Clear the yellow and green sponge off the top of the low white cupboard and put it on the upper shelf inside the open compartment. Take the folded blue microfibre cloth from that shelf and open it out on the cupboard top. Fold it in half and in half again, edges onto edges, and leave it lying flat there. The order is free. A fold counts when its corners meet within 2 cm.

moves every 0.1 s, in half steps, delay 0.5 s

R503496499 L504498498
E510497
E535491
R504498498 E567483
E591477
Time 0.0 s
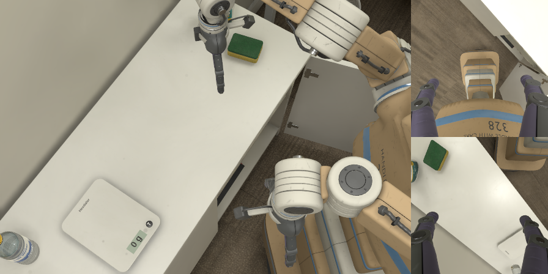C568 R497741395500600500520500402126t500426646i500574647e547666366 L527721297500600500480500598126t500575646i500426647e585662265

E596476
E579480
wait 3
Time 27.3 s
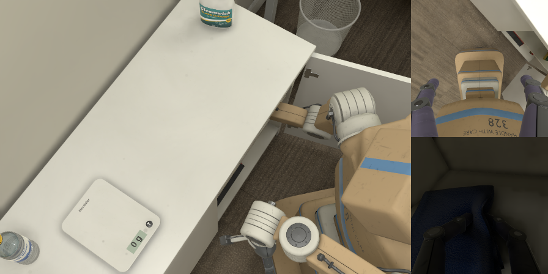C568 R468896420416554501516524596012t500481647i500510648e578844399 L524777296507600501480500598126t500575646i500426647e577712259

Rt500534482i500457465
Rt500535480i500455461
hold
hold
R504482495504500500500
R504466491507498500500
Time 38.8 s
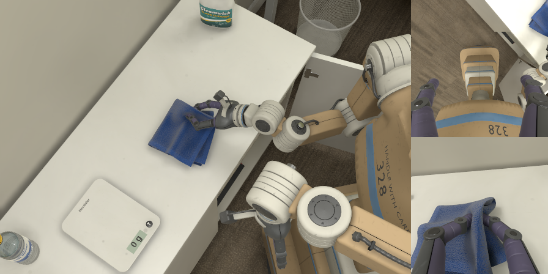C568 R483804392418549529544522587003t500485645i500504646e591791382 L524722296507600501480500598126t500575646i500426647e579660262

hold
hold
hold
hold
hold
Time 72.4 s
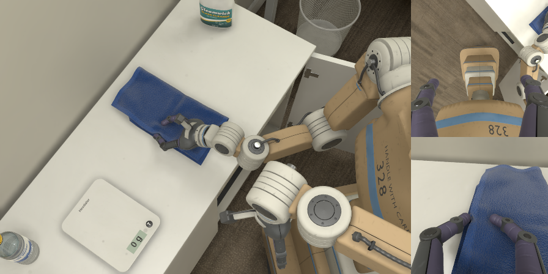C568 R459813381421553532541506591027t500479646i500523647e568787370 L524722296507600501480500598126t500575646i500426647e579660262

Rt500506500i500494500
Rt500506499i500493499
Rt500507499i500493499
Rt500507499i500492499
Rt500507499i500498499
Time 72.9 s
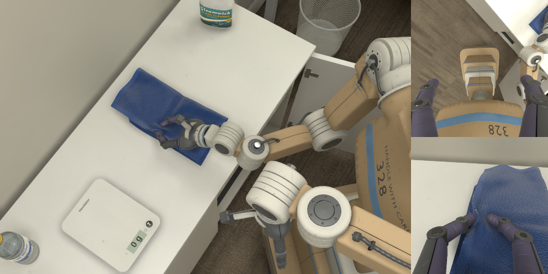C568 R459813381421553532541506591013t500488647i500517647e568787370 L524722296507600501480500598126t500575646i500426647e579660262

Rt500509496i500487495
Rt500521488i500468483
Rt500531478i500454468
Rt500533476i500452464
hold
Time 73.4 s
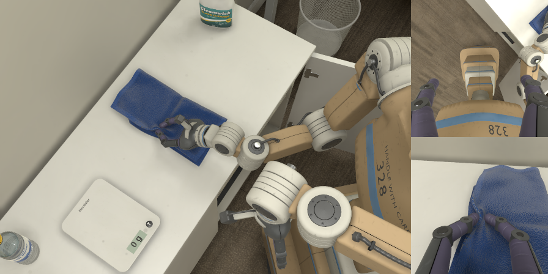C568 R459813381421553532541506591004t500494647i500515647e568787370 L524722296507600501480500598126t500575646i500426647e579660262

hold
R506474506
R510452512
R512440516
R513448513
R507466507
hold
R502494499
hold
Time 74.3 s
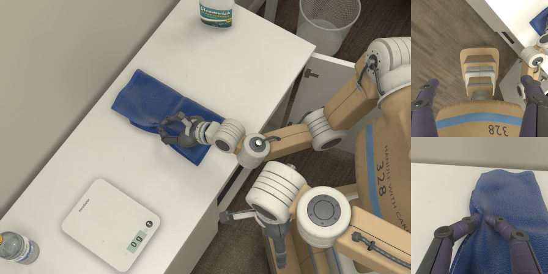C568 R460807382421553532541506591001t500495646i500513646e568787371 L524722296507600501480500598126t500575646i500426647e579660262

hold
hold
R497518492503500501500
R493538485506500498500
R491546482508500497500
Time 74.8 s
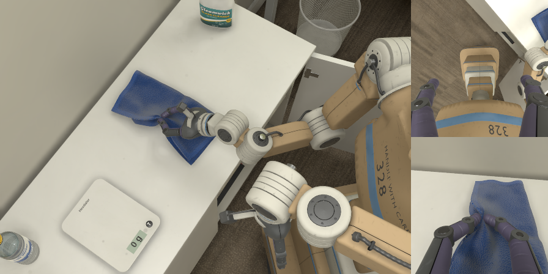C568 R461802384421553532541506591001t500495646i500513646e567787371 L524722296507600501480500598126t500575646i500426647e579660262

R492538484508500497500e490496495
R498522489503500498500
hold
R502498499
hold
R502496499t500531477i500453466
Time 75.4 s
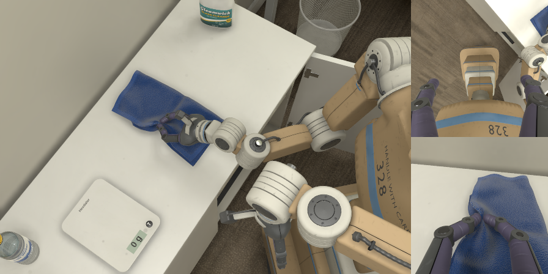C568 R459810381422552535542501591001t500495646i500513646e566786369 L524722296507600501480500598126t500575646i500426647e579660262

Rt500519487i500466479
Rt500492498i500495496
Rt500473500i500518500
Rt500471501i500524501
Rt500477501i500524502
Rt500492500i500511500
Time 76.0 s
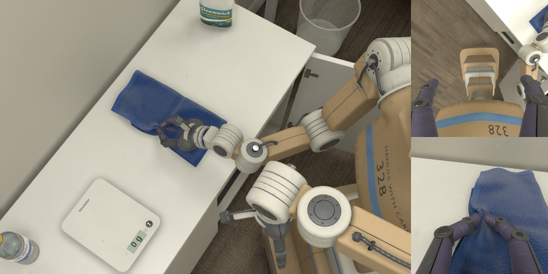C568 R459812381423553535542500591002t500495646i500513646e566786369 L524722296507600501480500598126t500575646i500426647e579660262

Rt500499500i500503500
R502494499t500502500
R502492499i500499500
R502490499
R502486499
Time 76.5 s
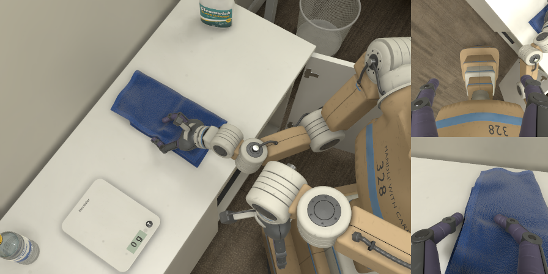C568 R459812381423553535541500591055t500463646i500535647e566786369 L524722296507600501480500598126t500575646i500426647e579660262

R502480499
R496468500
R487458501
R470452509501498502500
R456454521501494502500
